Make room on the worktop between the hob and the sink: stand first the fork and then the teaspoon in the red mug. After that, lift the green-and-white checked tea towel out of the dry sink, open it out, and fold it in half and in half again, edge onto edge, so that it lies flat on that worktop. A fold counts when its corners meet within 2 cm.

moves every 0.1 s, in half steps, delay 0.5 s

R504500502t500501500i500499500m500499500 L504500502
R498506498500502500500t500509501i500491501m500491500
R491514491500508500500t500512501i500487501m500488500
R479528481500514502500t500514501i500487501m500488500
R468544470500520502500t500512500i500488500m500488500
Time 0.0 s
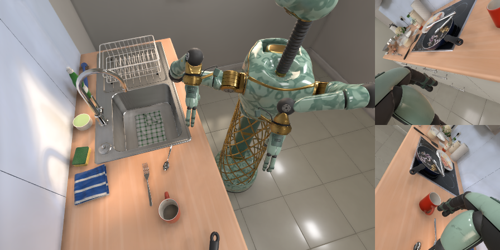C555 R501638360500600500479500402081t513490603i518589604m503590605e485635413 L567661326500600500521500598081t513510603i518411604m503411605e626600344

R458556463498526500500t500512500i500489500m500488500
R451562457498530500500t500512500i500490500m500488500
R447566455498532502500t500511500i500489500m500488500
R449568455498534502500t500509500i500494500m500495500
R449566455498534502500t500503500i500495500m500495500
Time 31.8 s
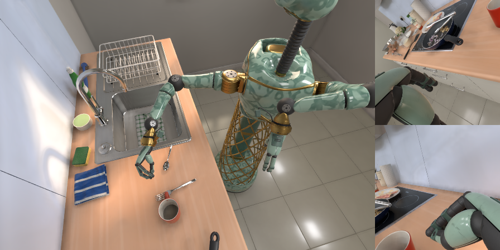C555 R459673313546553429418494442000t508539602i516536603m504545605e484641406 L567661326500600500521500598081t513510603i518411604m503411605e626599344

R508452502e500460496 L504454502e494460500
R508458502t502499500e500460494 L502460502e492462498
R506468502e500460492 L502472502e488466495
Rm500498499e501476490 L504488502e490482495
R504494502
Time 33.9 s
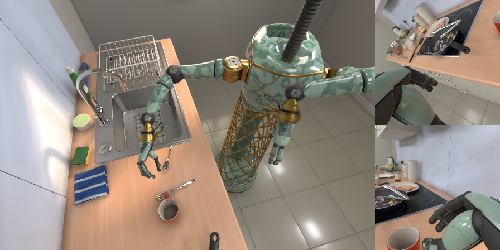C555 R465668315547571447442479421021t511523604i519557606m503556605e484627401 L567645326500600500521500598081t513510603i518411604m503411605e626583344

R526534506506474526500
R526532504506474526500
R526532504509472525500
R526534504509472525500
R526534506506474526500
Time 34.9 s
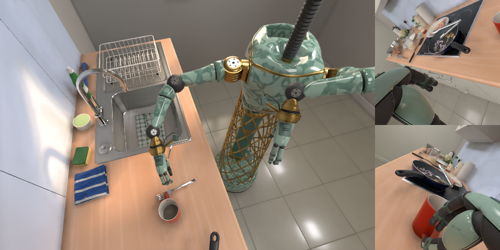C555 R477689316525595479502477403020t512523604i518556606m503556605e485631392 L567645326500600500521500598081t513510603i518411604m503411605e626583344

R524528505507478522500
R518520505505482516500
R514512505503488510500
R508506504 L502500502
R506500502500498502500
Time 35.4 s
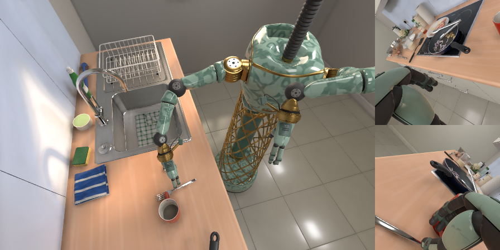C555 R482699317505599488532488406020t512523604i518556606m503556605e487632388 L567645326500600500521500598081t513510603i518411604m503411605e626583344

hold
hold
hold
hold
R502498502
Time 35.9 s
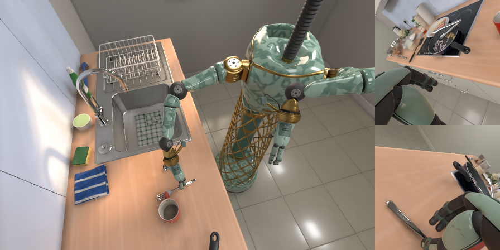C555 R484704317495600492544495410020t513523604i518556606m503556605e487632385 L567645326500600500521500598081t513510603i518411604m503411605e626583344

hold
R504498502
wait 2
R508508494
R511520489
R509528491
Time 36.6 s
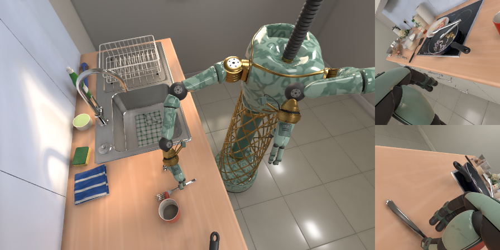C555 R484704317495600492544495410020t513523604i518556606m503556605e488633385 L567645326500600500521500598081t513510603i518411604m503411605e626583344

R508530494
R506524498
R504514502
R504504504
hold
hold
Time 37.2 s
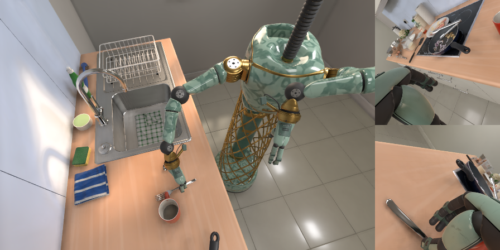C555 R485709315495600492544495410020t513523604i518556606m503556605e490637381 L567645326500600500521500598081t513510603i518411604m503411605e626583344

R504498502
hold
hold
Rt500503500i500495500m500496500
Rt500504500i500494500m500495500
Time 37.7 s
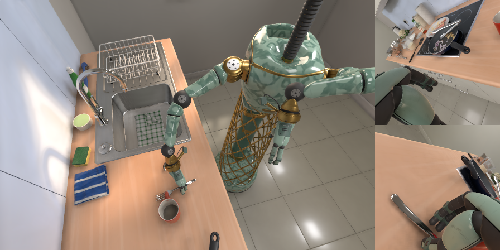C555 R485712314495600492544495410020t513523604i518556606m503556605e491639380 L567645326500600500521500598081t513510603i518411604m503411605e626583344

Rt500504500i500494500m500495500
Rt500504500i500494500m500495500
Rt500503500i500494500m500495500
Rt500503500i500493499m500495500
Rt500499500i500498499m500495500 L504500502
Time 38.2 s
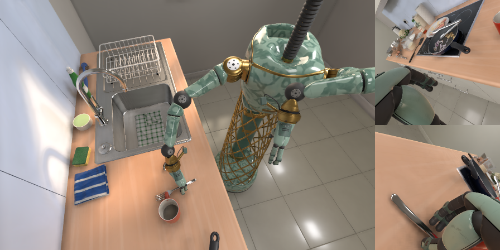C555 R485712314495600492544495410017t513524604i518553606m503554605e491639380 L567645326500600500521500598081t513510603i518411604m503411605e626583344

Rt500501500i500498499
Rt501506498i499496498m500500499
Rt501509498i499494499m500500499
hold
Ri500494498m500498499
